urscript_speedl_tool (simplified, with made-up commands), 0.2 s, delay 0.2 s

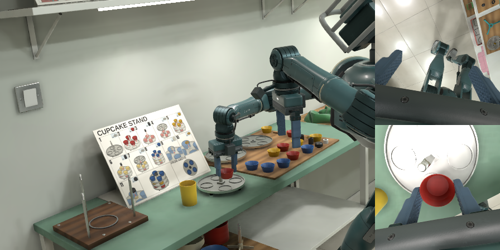R 76 610 1615, -4 99 11, 92 -1 40, 52. L 231 387 1231, 0 100 0, -12 0 99, 110. Base. Camera 689, -3 26 97, 99 10 0

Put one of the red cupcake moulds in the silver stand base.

right: speedl(in_tool([-0.003, -0.001, -0.004, 0.00, 0.00, 0.00]), a=5)
right: rq_move(148)
left: speedl(in_tool([0.000, 0.000, 0.000, 0.00, 0.00, 0.00]), a=5)
left: rq_move(0)
set_base([0.000, 0.000, 0.00])
